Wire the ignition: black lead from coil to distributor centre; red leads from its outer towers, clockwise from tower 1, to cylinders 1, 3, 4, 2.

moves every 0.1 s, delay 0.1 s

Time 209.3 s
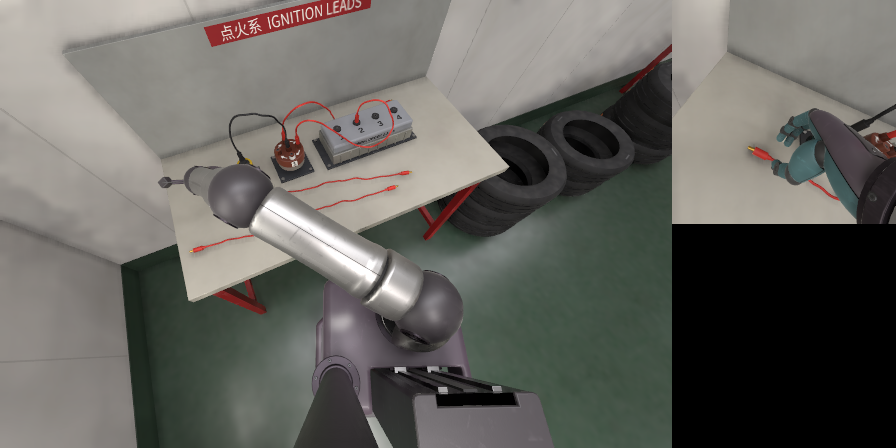C565 R393694370485599497483500599028t515525624i524568625m507568625r490540566l478539560e463589299

hold
hold
R502498499
hold
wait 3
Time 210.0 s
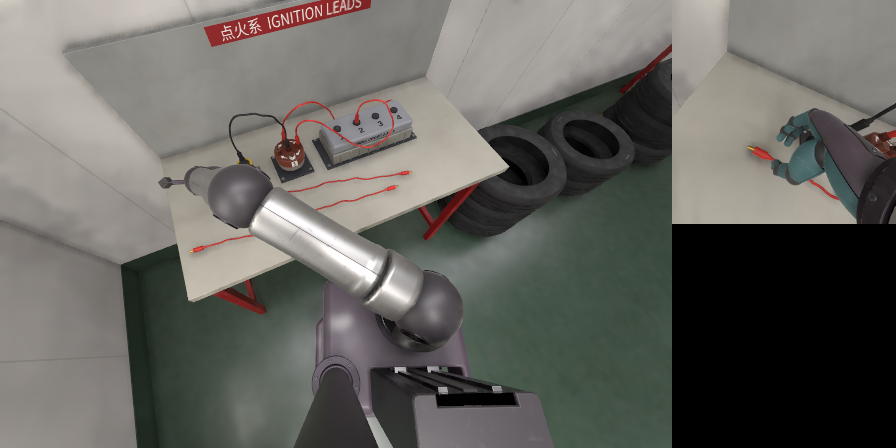C565 R393693370485599497483500599028t515525624i524568625m507568625r490540566l478539560e463589299

R499505500
R496513500
R492524500
R489532500
R489533500
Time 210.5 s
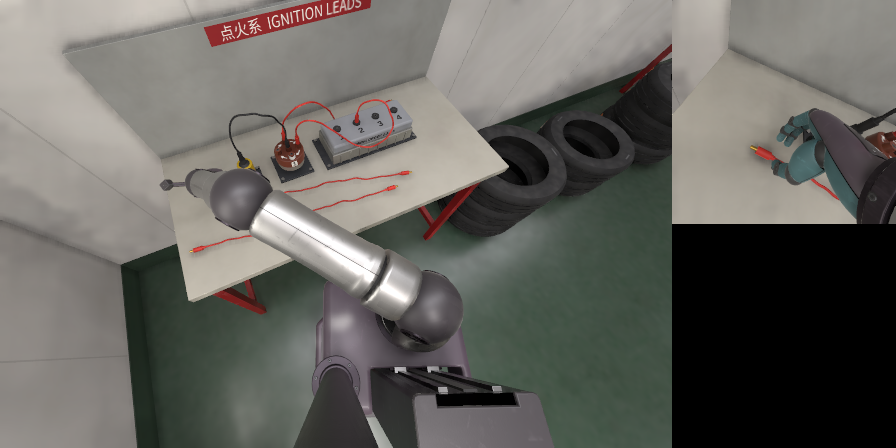C565 R391699370485599497483500599028t515525624i524568625m507568625r490540566l478539560e462595300

R492530500
R496522500
R499514499
R500507499501500501500
